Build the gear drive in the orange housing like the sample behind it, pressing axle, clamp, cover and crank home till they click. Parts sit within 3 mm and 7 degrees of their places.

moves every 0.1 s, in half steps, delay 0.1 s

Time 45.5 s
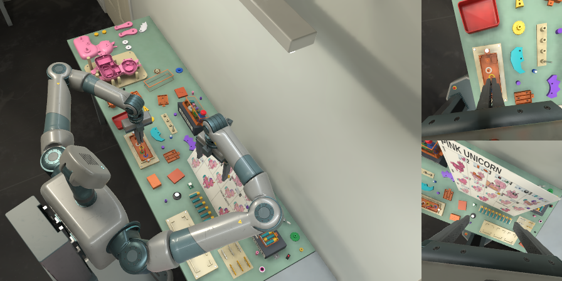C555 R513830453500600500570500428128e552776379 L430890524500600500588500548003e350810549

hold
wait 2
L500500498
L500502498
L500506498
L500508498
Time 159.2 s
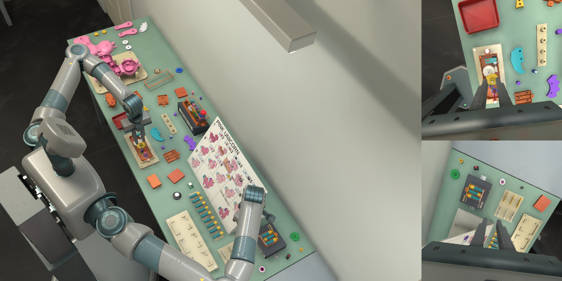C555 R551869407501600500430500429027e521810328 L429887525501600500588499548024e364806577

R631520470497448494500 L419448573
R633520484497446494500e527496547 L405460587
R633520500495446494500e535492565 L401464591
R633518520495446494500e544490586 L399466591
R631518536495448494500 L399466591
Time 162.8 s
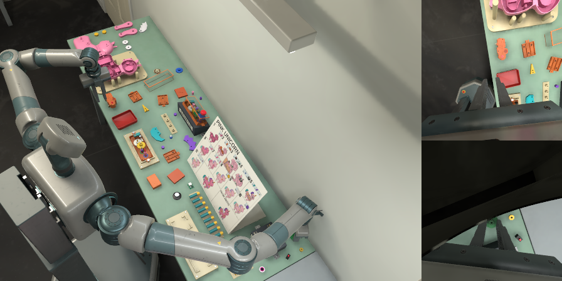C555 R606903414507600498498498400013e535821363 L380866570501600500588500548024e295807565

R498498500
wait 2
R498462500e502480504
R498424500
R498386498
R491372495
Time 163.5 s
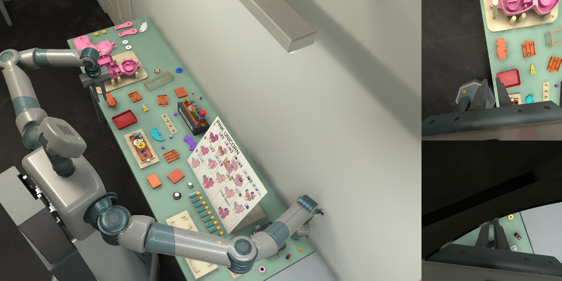C555 R606896414507600498498498400013e535816362 L381866570500600500588500548024e295807565

R466384488500504500500 L498498500
R435408477500508500500
R402442464500512502500
R379470457500516502500
R366490452500518502500
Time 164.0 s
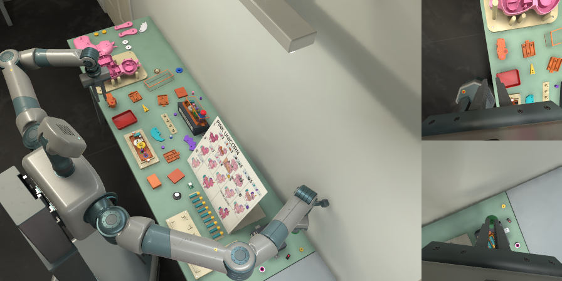C555 R596876410507600498493499400013e531810347 L381866570501600500588500548024e295807565

R362498453500518502500
R362498453500518504500e449504405
R362498455500518504500
R360498455500518504500
R360500455500518504500
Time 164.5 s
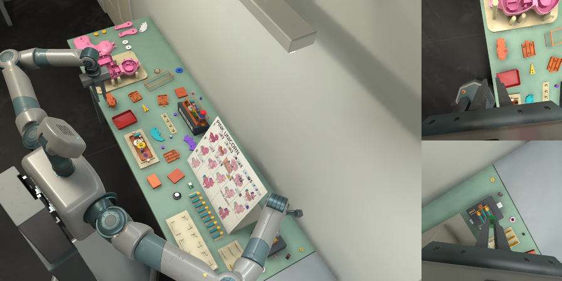C555 R568875400507600497480499402013e520812326 L381866570501600500588500548024e295807565

R359498461500518502500
R358498471500518502500
R358498493500520502500
R361498519500522504500
R371500550500522504500
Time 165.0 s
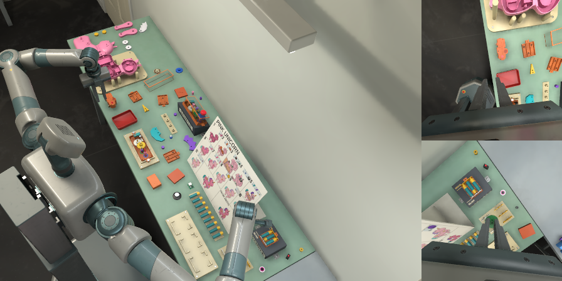C555 R542875394507600497469499405013e512814315 L380866570501600500588500548024e296807565

R384500577500520504500
R398498598502520502500e564476592
R409498610502518502500
R416498618502518502500
R418498619500518502500
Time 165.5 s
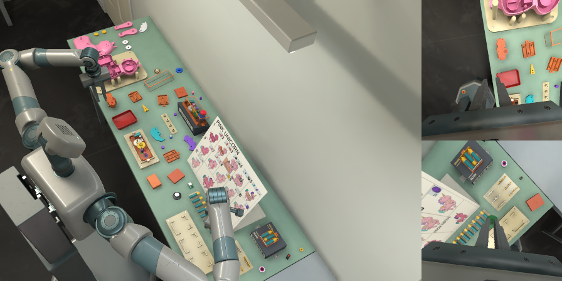C555 R519875409506600496455499411013e521811327 L381866570500600500588500548024e296807565

R418498619500518502500e570472659
R418498618502518502500e558474661
R416498614502518502500e544472668
R414498612502516502500e534474667
R414496612502516500500
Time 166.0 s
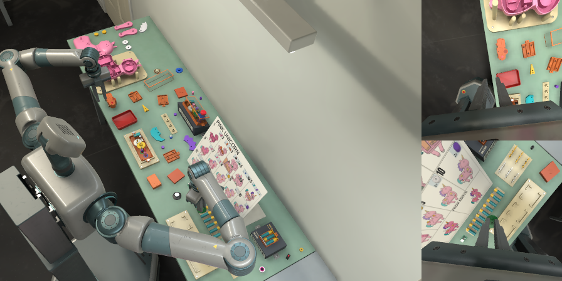C555 R500875436505600495443499418013e536804367 L380866570500600500588500548024e296807565

R411496610502518500500
R409496610502518500500
R407498607502518502500e486486670
R409498606502518502500e476484664
R409496604502518500500
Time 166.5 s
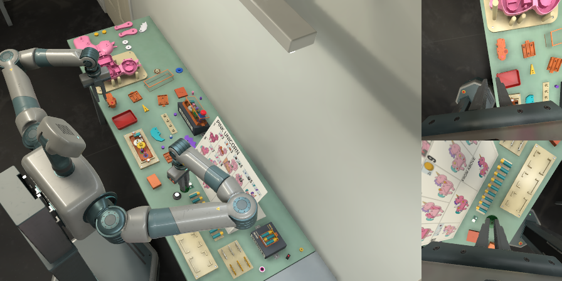C555 R482874459505600495433499426013e535800404 L380866570500600500588500548024e295807565

R407496605502518500500
R407496605502516500500
R407498605502516502500
R409498604502516502500
R409498604502518500500e427494629
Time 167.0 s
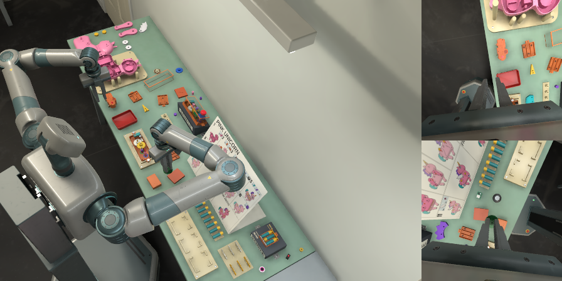C555 R462874482504600494424499435013e524799435 L380867570501600500588500548024e295807565

R409498604502518500500
R407496605502518500500
R407496605502518500500
R409498604502516500500
R412506600502516500500
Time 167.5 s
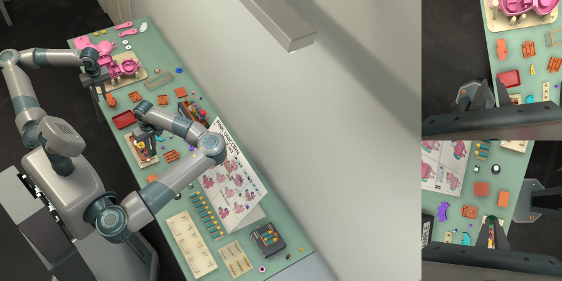C555 R443874504504600493416499446013e506798459 L380867570501600500588500548024e296807565

R432530578502512500500
R453554551502508500500
R479564524
R493556509
R498538500
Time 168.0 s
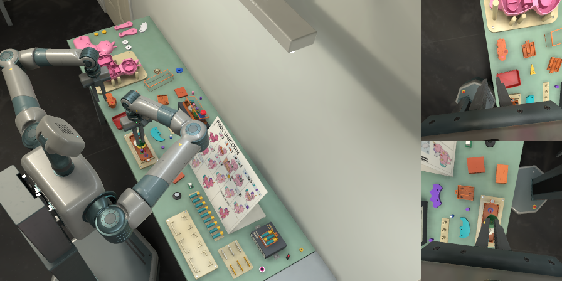C555 R431881517503600493413500451013e496803469 L380867570501600500588499548024e296807565

R500520498
R500510498
hold
R500504498
hold
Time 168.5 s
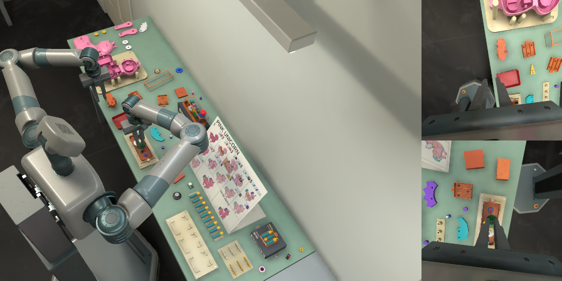C555 R431886518503600494413500451013e495806470 L380866570501600500588499548024e296807565

hold
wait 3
R502498496
R501498494
hold
R502498496
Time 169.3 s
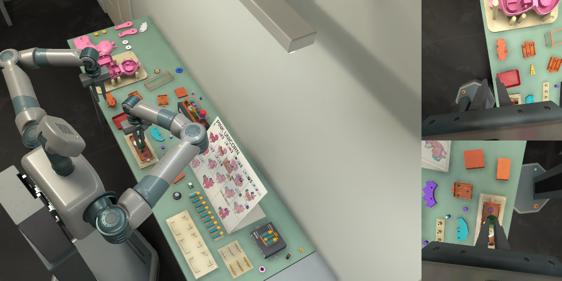C555 R431887517503600494413500451013e495807470 L380866570501600500588499548024e296807565

hold
hold
R500500498
R500506496
R500510496
R500512496
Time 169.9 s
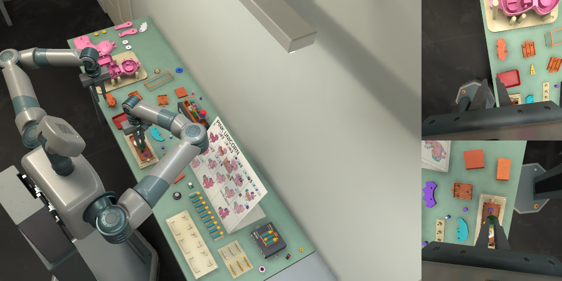C555 R431888517503600494413500451013e496807470 L380866570501600500588499548024e296807565

R500512498
R500512498
R500512498
R500510498
R500510498
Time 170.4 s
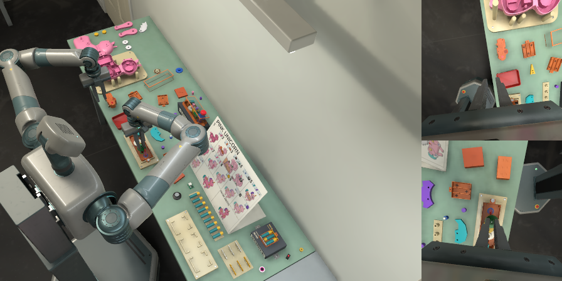C555 R431890517503600494413500451013e496809470 L380866570501600500588499548024e296807565

R500510498
R500510498
R500510498
hold
R500506498
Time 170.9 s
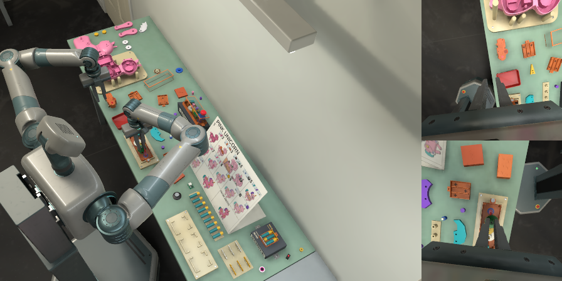C555 R431893517503600494413500451013e495810470 L380866570501600500588499548024e296807565

hold
hold
hold
R500498498502502500511 L526502519500482502503
R500496498 L551508543500462502500
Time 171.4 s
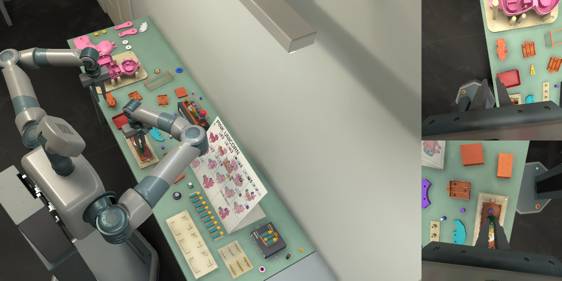C555 R431893517503600494412500452024e495811470 L381867571501600500587500550027e296807565

R502480498 L579512564500444500500
R504458496500500500500 L593516576500436500500
R507430489 L597516582502432500500e598482536
R514414478 L600516584502430500500
R541424451e543444455 L600516584502428500500
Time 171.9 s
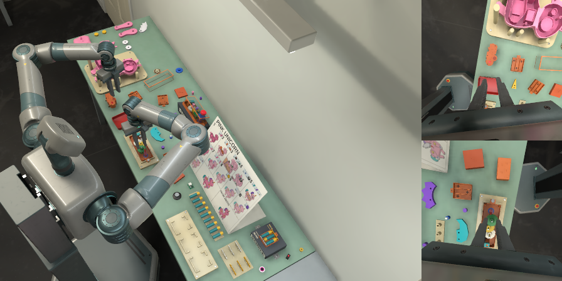C555 R432884516504600494412500452024e497805469 L399870587500600499557501582027e315803573

R566446424500500502500e573462428 L602514586502428500500
R588468402e590476406 L602516586502428500500
R597478393502500502500 L602516586504428500500
R599484391 L602516586504428500500
R597486391 L597516582504430498500e627502506
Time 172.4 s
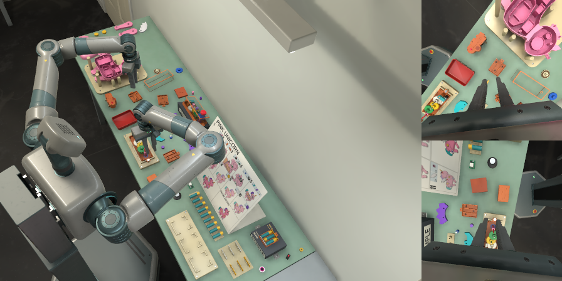C555 R449876499503600496412500452024e514799450 L420874605499600499509501600027e340803578

R597486391500500500500 L584514571504440498500e615506502
R597486391 L567510557504452498500e594506498
R597486389500500502500 L542504536502470498500
R597486389 L522500516502484498500
R597486389 L506498503502494500500
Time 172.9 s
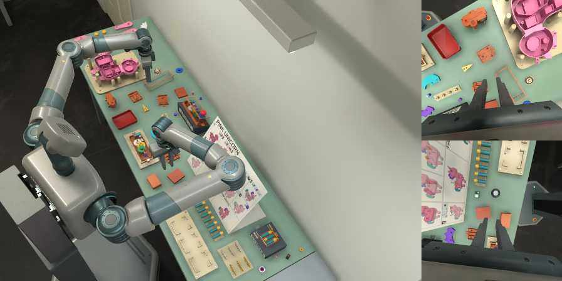C555 R468874479502600497412500452024e528798427 L432876616500600499478501597027e355803578

R597486391500500500500e539504339
R599486391e528506334
R599486391502500500500e516506329
R597486391e506512330
R597486391e496516329
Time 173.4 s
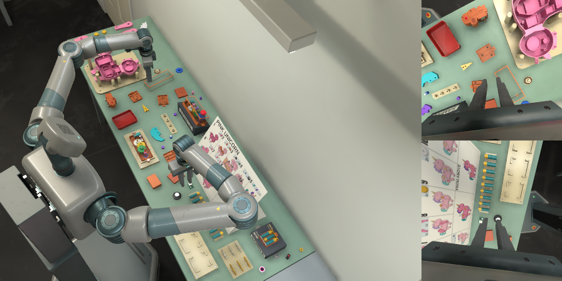C555 R491871455501600498412500452024e537799385 L433877617500600500476500597027e357804578

R597486391500500500500e484518335
R597486391
R597486393500500500500
R597486393500500500500
R597486393
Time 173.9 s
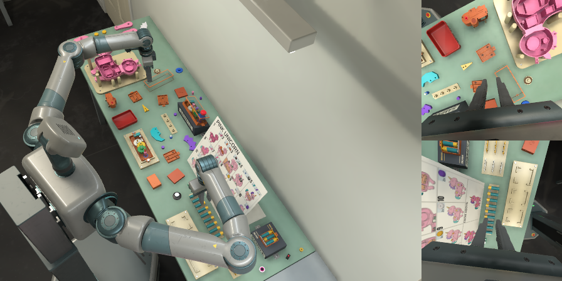C555 R510869435500600499412500452024e533803357 L433876616500600500476500597027e357804578

R595486395502500500500
R582488407
R566490424
R541494451
hold
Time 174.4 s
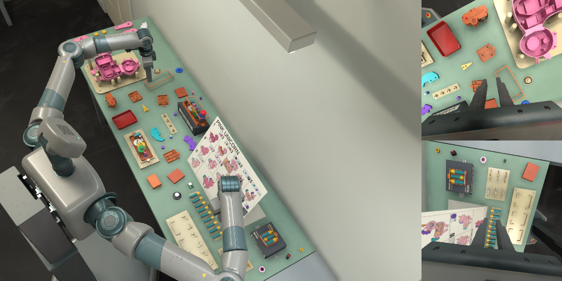C555 R528866415500600501412500452024e523809330 L433876616500600500476500597027e357804578

hold
hold
hold
hold
hold
hold
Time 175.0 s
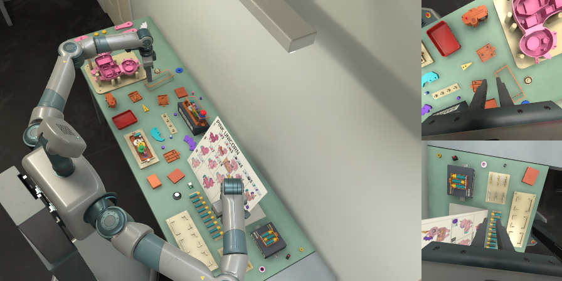C555 R529866414500600500412500452024e522809330 L433876616500600500476500597027e357804578

R496498502 L496496500
hold
hold
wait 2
B501503498
B502512493
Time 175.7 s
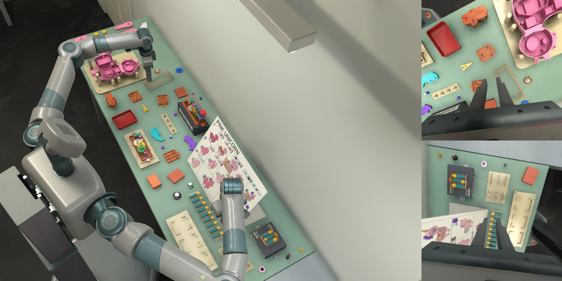C555 R529866414500600500412500452024e523809330 L433876617500600500476500597027e357804578

B504524486
B507537479
B510548473
B511556468
B512561464
